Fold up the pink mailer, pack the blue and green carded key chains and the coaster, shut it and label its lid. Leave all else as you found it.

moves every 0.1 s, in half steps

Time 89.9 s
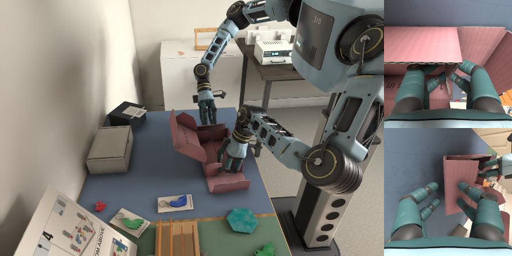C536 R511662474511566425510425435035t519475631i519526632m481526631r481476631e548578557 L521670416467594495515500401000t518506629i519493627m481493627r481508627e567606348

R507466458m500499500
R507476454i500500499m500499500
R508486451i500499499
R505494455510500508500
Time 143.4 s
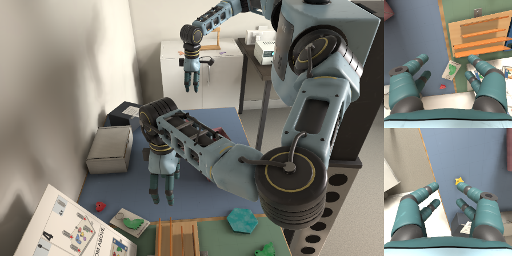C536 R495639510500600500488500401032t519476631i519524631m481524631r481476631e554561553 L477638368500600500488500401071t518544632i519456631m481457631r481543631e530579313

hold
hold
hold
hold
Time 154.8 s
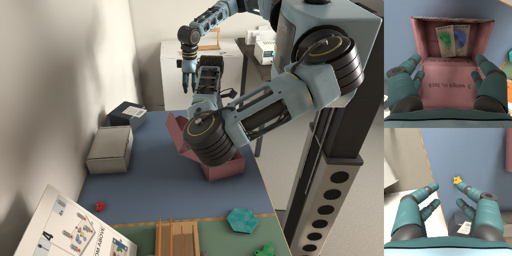C536 R493639507500600500492500400032t519476631i519524631m481524631r481476631e551561553 L510640435500600501534500406098t518557632i519443631m481443631r481557631e505592360

B481476550
B478471560
B476467568
B473463575
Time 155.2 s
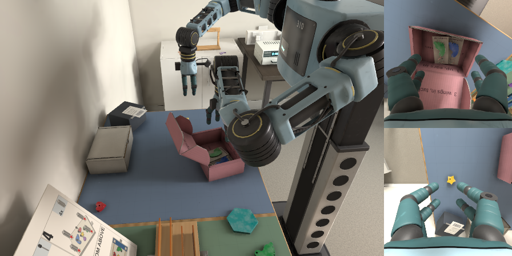C536 R491639501500600500510500401032t519476631i519524631m481524631r481476631e541561556 L521640434500600500551500414098t518557632i519443631m481443631r481557631e527592358

B472461579
B471460580
B472461579
B473463577
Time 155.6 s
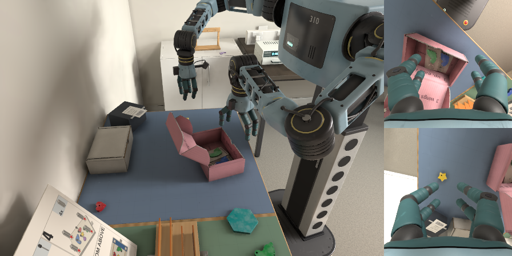C536 R489639493500600500532500405032t519476631i519524631m481524631r481476631e525561558 L534640434500600500569500427098t518557632i519443631m481443631r481557631e557592362

B475465572
B477469564
B480474554
B484479543
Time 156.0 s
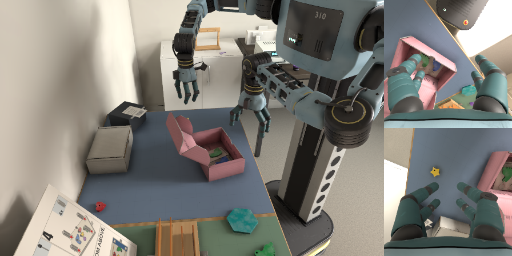C536 R489639487500600500549500413032t519476631i519524631m481524631r481476631e513561556 L544640436500600500581500441098t518557632i519443631m481443631r481557631e581592369

B489485531
B493492517
hold
hold
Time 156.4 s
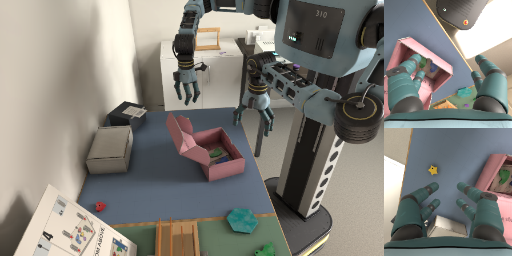C536 R490639485500600500552500415032t519476631i519524631m481524631r481476631e509561555 L546640437500600500583500444098t518557632i519443631m481443631r481557631e588592373

hold
hold
hold
L491508454500512500500
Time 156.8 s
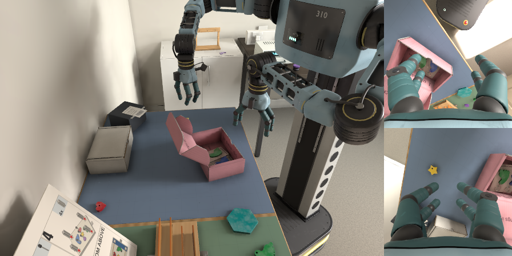C536 R490639485500600500552500415032t519476631i519524631m481524631r481476631e509561555 L546640437500600500583500444098t518557632i519443631m481443631r481557631e588592373

L479520405500526500500
L470528362500536500500
L466530348500540500500
L464530344498540501500
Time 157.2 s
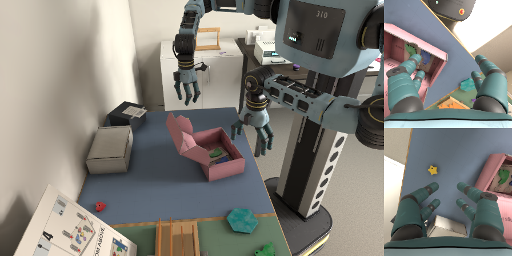C536 R490639485500600500552500415032t519476631i519524631m481524631r481476631e509561555 L541644416500600501571500430098t518557632i519443631m481443631r481557631e596588365

L465530346498540501500
L465530346498540501500
L465530346498540501500
L465532346498540501500
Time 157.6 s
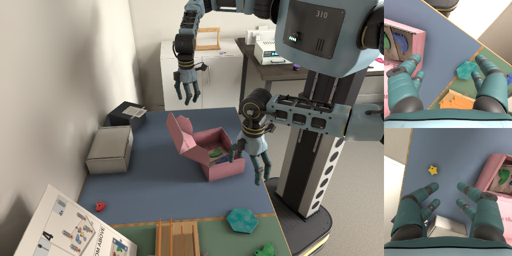C536 R490639485500600500552500415032t519476631i519524631m481524631r481476631e509561555 L535649392501600501554500416098t518557632i519443631m481443631r481557631e603585359

L465534350498540501500
L470542366498536501500
L476548391498530501500
L486538431
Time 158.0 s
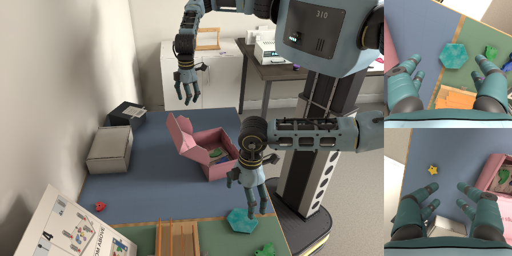C536 R490639485500600500552500415032t519476631i519524631m481524631r481476631e509561555 L530656371501600501537501407098t518557632i519443631m481443631r481557631e604584359

L494522466497510502500
hold
L502502499
hold
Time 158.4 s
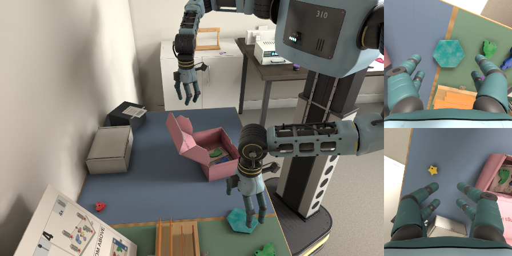C536 R490639485500600500552500415032t519476631i519524631m481524631r481476631e509561555 L529658368500600500534500406098t518557632i519443631m481443631r481557631e604584359

hold
hold
L500532500t500497500i500505500m500504500r500496500
L499564498
L499582498t500497500i500505500m500504500r500496500e481528523
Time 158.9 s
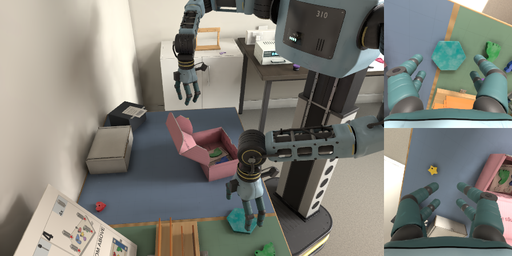C536 R490639485500600500552500415032t519476631i519524631m481524631r481476631e509561555 L529664368500600500534500406092t518555632i519447631m481446631r481554631e603586360

L500576500t500497500i500505500m500504500r500496500e480524521
L503556501501500502500t500497500i500505500m500504500r500496500
L503536501t500497500i500505500m500505500r500496500
Lt500497500i500505500m500505500r500496500
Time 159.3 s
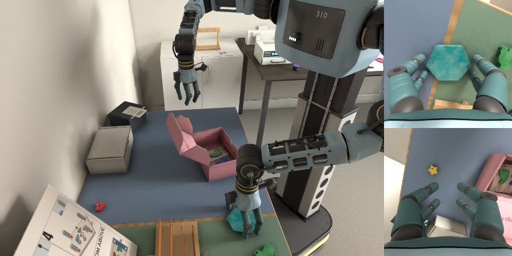C536 R490639485500600500552500415032t519476631i519524631m481524631r481476631e509561555 L529673368500600500534500406083t518551632i519452631m481451631r481550631e601589363

Lt500497500i500505500m500505500r500496500
Lt500497500i500505500m500505500r500496500
Lt500496500i500505500m500505500r500495500
Li500505500m500505500r500495500
